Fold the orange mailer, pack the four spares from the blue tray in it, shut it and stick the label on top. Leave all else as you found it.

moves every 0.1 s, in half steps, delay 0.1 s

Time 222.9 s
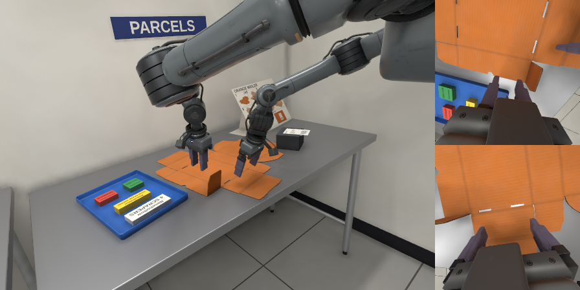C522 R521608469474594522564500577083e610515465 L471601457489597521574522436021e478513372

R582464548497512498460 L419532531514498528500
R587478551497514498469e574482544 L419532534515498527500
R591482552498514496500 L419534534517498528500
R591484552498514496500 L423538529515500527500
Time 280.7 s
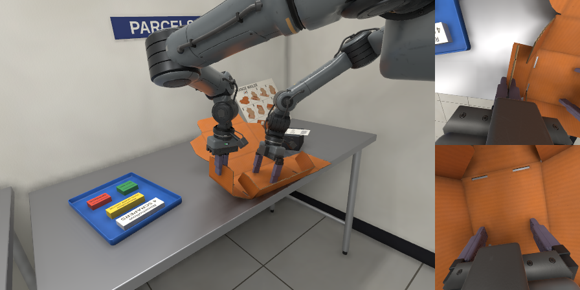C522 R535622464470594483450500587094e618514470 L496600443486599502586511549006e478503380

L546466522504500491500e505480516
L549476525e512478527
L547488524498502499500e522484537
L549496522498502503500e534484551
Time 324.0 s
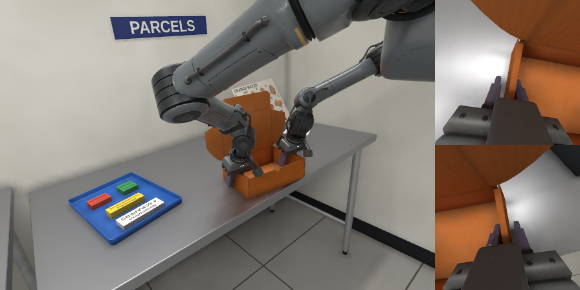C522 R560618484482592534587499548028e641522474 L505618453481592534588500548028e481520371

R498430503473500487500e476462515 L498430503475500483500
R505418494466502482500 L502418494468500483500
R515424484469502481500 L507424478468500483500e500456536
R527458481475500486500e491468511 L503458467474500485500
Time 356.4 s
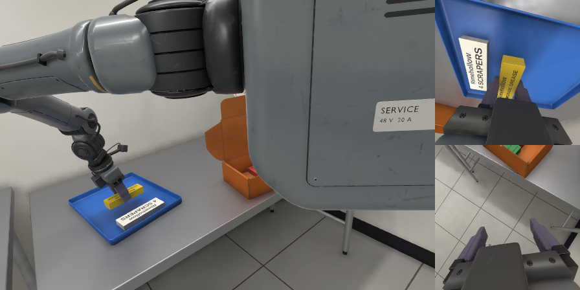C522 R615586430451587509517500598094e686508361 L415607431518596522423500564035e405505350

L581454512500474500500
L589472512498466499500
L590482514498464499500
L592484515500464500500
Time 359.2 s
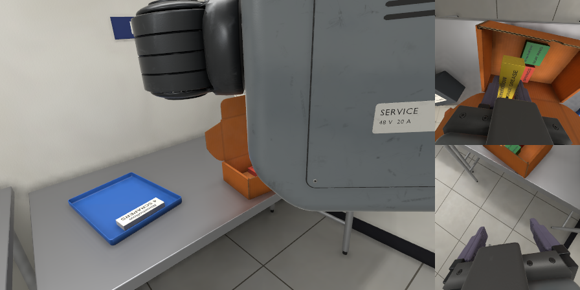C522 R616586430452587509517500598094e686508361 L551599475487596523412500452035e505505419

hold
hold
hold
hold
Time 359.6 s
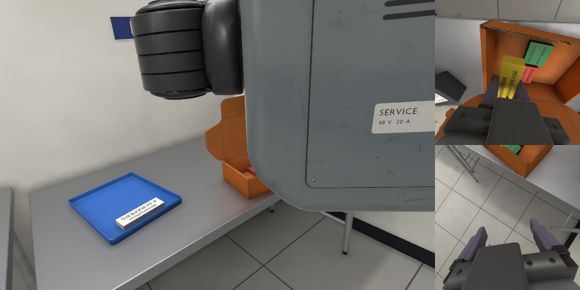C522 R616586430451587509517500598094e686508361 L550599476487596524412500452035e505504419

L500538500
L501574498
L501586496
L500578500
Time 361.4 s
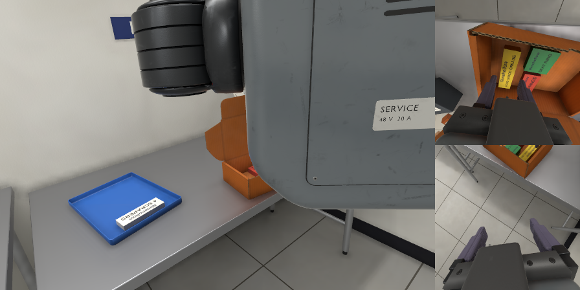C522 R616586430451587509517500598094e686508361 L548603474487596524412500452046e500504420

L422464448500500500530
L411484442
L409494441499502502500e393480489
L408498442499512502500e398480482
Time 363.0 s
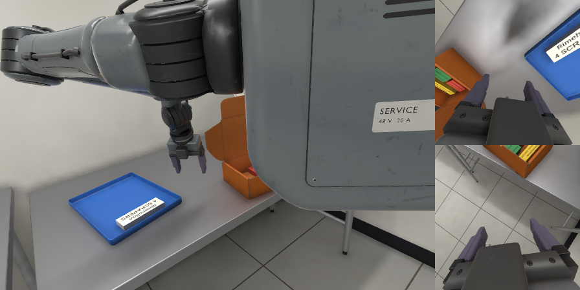C522 R616586430451587509517500598094e686508361 L469595437505596527402500520076e413499373

L400508459500536500500
L402510453499536502500
L406512448499536502500
L408514450500536500500
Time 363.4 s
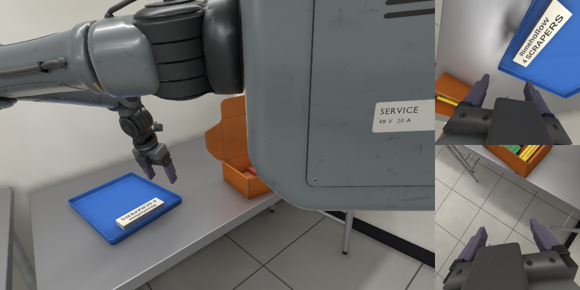C522 R616586430451587509517500598094e686508361 L443597427513596524412500548076e405506345

L411520452500534500500
L433540466502524501500
L457556484502514501500
L481540495500508500500
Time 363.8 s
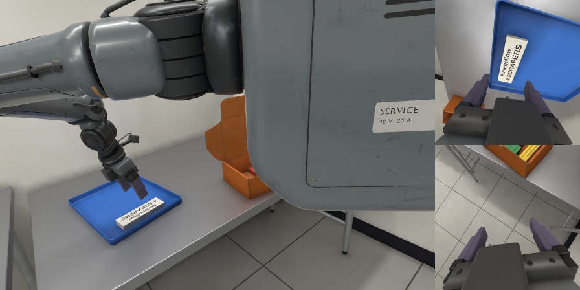C522 R615586430451587509517500598094e686508361 L426604418518596521425500566076e404506337

L494512501
hold
hold
hold
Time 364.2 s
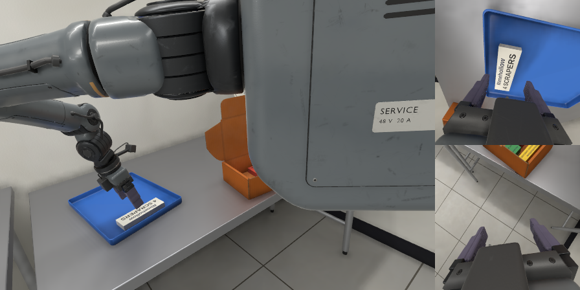C522 R616586430451587509517500598094e686508361 L425607418519596521426500568076e404506338

hold
hold
L503500500
hold
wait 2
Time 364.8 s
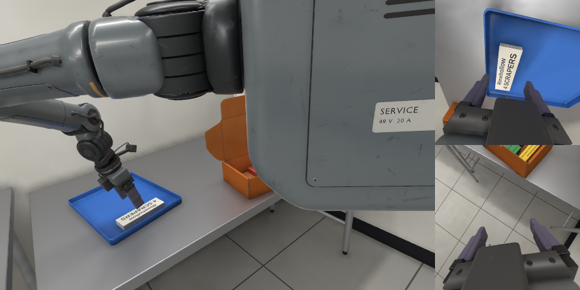C522 R616586430451587509517500598094e686508361 L425607418519596521426500568076e404506338

L512536507500500500492
L526568512
L521564511
L508544503
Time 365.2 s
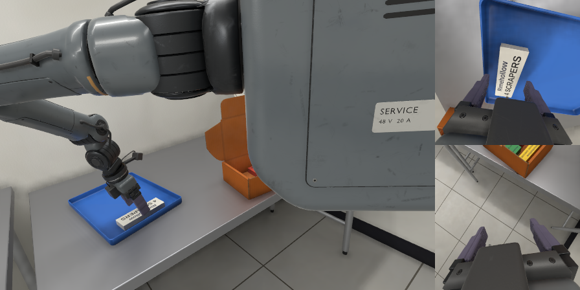C522 R616586430451587509517500598094e686508361 L429616419519596520426500568076e404506344

L498522499
L498508499500498500479
hold
hold
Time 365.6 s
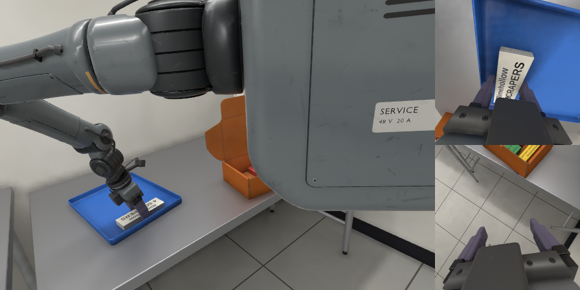C522 R616586430451587509517500598094e686508361 L429621419519596521426500567049e405506348

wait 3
L498500499
hold
L498500499
hold
hold
L501454498500500500497
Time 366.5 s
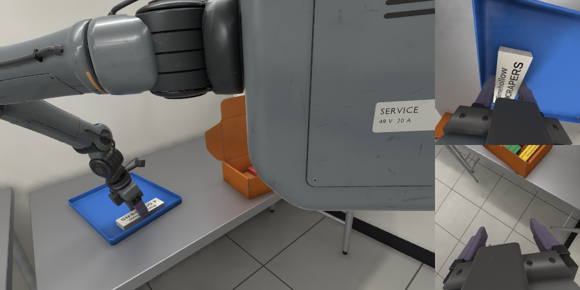C522 R616586430451587509517500598094e686508361 L429621419519596521426500567049e405506348

L503412500500498500500e492488451
L512414507500484500500
L528438516500470500500
L546456525500464500500
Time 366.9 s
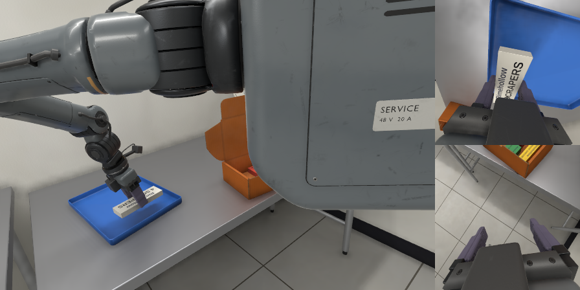C522 R615586430451587509517500598094e686508361 L430607419517596521422500563049e404504341

L554470529500462500500
L556480533500462500500
L559484532500464500500
L559484532500464500500
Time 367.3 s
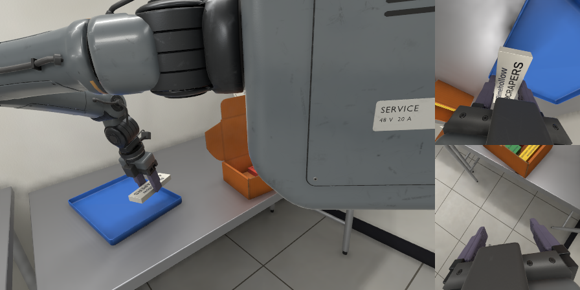C522 R616586430451587509517500598094e686508361 L442600426510596526406500535049e405504349

L559486532500462500500
L560488531500462500500
L559488528500462500500
L562488525500464500500
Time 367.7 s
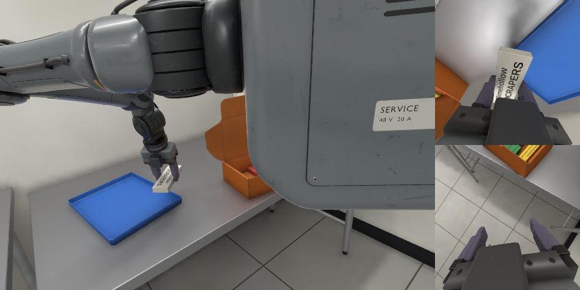C522 R616586430451587509517500598094e686508361 L454597432503596528401500511049e408503361

L563492520500464500500e535492582
L565494514500462500500e544490584
L564494511500462500500e548494582
L565498507500462500500e554496581
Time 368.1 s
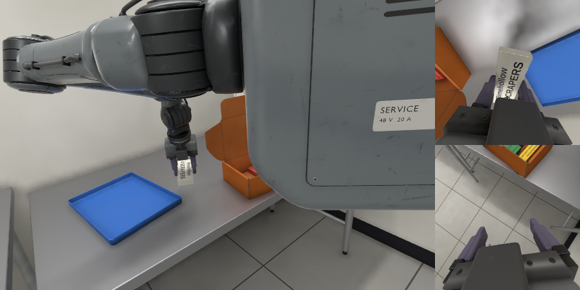C522 R616586430451587509517500598094e686508361 L470595437494596527402500479049e418502383

L569500505500464500500e564494581
Re500502500 L575498507500470500500e572488580
L581498512498476499500e582478578
L591500522498486499500e596472579
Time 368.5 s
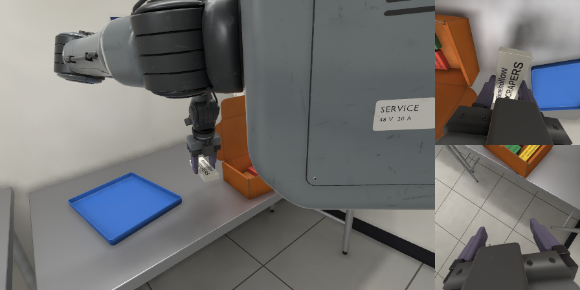C522 R616586430451587509517500598094e686508361 L486595439487596525410500456049e434499401

L597500534e602478571
L596502546e599492558
L591506552
L585516557
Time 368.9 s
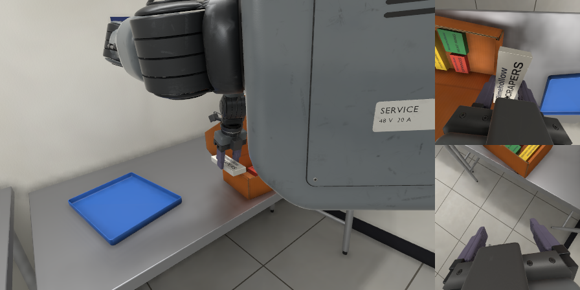C522 R616586430451587509517500598094e686508361 L507595447487596524412499452049e456497414

L571528555
L543520536
hold
hold
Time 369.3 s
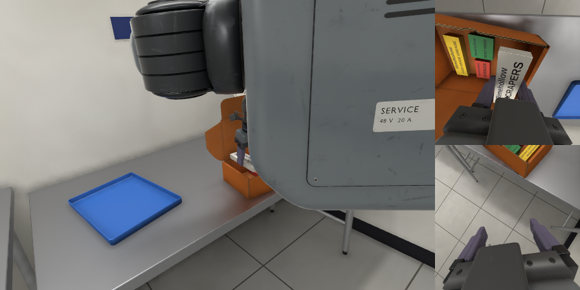C522 R616586430452587509517500598094e686508361 L520600456487596523412499452049e468500418

hold
hold
hold
L501536498
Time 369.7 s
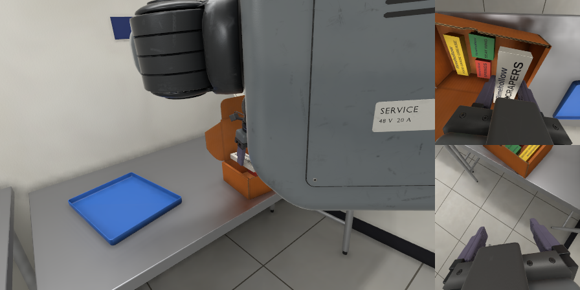C522 R616586430451587509517500598094e686508361 L519599456487596524412500452049e467500418

L502574497
L502586497
L500578500e517542501
L498558503e513530500
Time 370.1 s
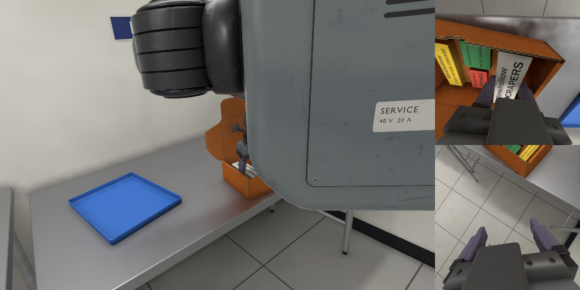C522 R616586430451587509517500598094e686508361 L520614456487596523412499452049e471510418

L498536503503500500511e510518500
L499516502e503508500
L500502500500500500500
hold
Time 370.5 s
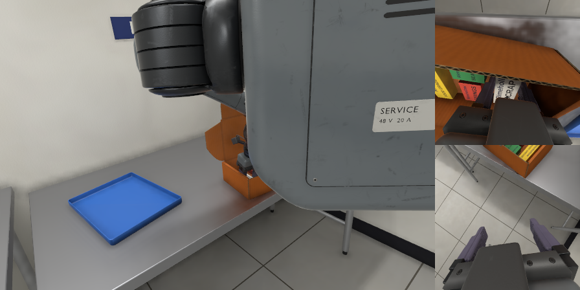C522 R616586430451587509517500598094e686508361 L520621456487596525412500452049e472512418

hold
hold
hold
hold
L501456498
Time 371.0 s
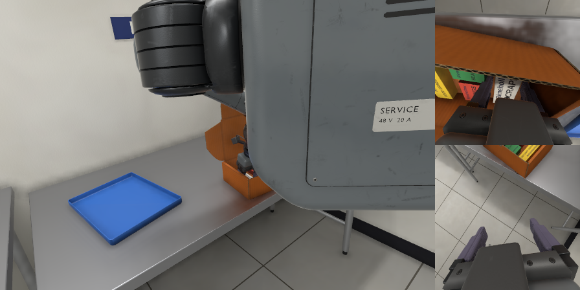C522 R616586430451587509517500598094e686508361 L519621456487596524412500452060e472512418

L503412492
L507398485
Re500502500 L508404473e486438499
L513410457e497424498
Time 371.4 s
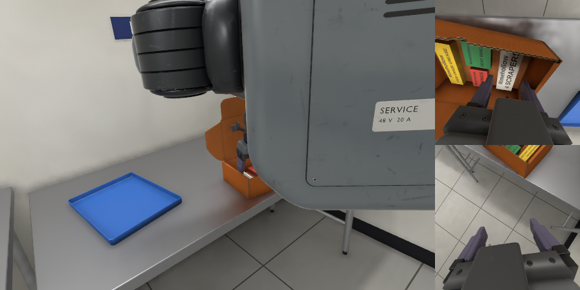C522 R615586430451587509517500598094e686508361 L520603454487596525412500452060e468500418

L513422450e505424496
L507454465e505452496
Le504480498
hold
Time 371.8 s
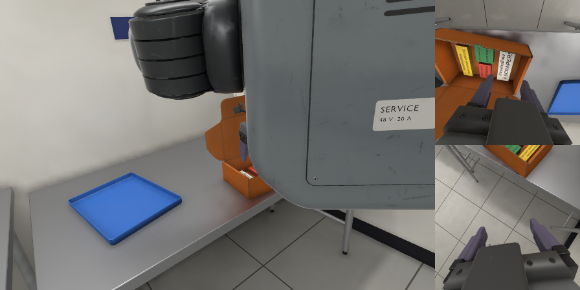C522 R616586430451587509517500598094e686509361 L522590446487596525412500452060e468489417

L500500500
B500499501
B503494506
B509486515
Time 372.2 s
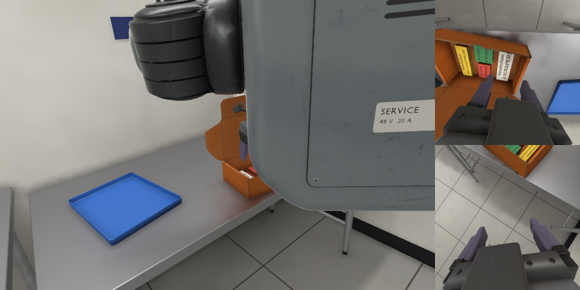C522 R615586430451587509517500599094e686509361 L522590446486596524412500452060e468489417

B515476527
B521467537
B526460546
B530454553
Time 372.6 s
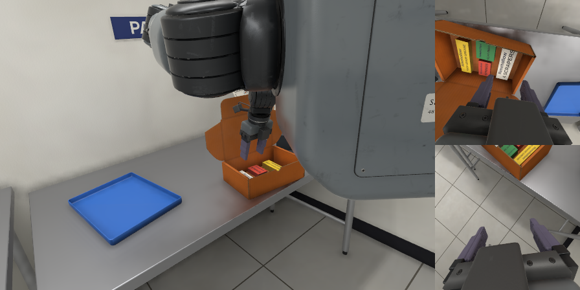C522 R617586442451587504508500600094e692509376 L523590449484596523417500444060e471489416

B532450557
B534447560
B535446561
B535448560
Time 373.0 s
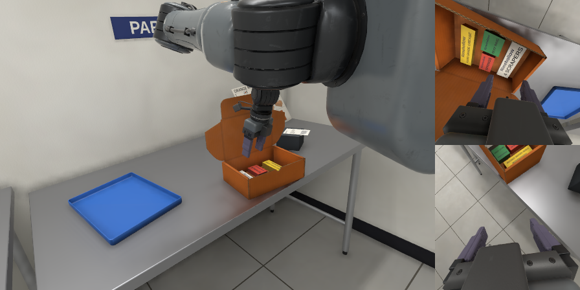C522 R618586468451587494488500599094e705509422 L524590455480596519430500428060e481489412

B532451556
B529456551
B524462544
B519470535
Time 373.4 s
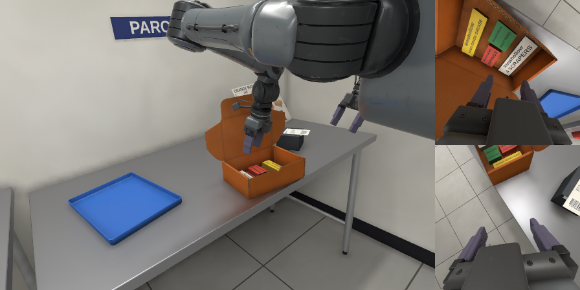C522 R614586488453587486472500596094e708509457 L524590461477596516442500418060e488489412

B513479524
B507489513
hold
hold
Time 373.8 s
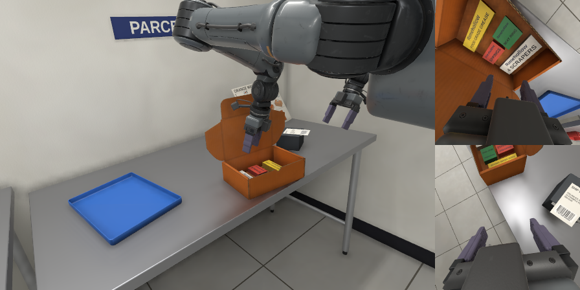C522 R612586494453587484467500594094e707509468 L523590463477596515446500416060e490489411

hold
hold
hold
hold
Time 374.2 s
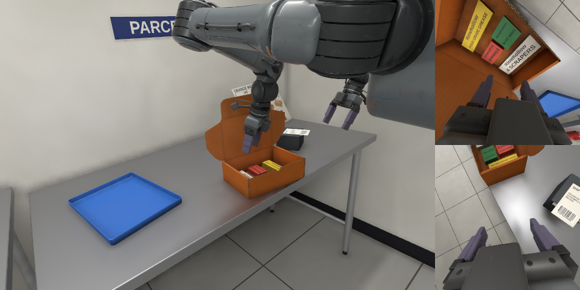C522 R612586494453587484467500595094e707509467 L523590462477596515446500416060e490489411

hold
R465502526493508520500 L479480501497488470470
R428504551486516537500 L459460501495474444500
R411506558484518543500 L443450502495470434500
R414506560483518545500 L449452501495470431500
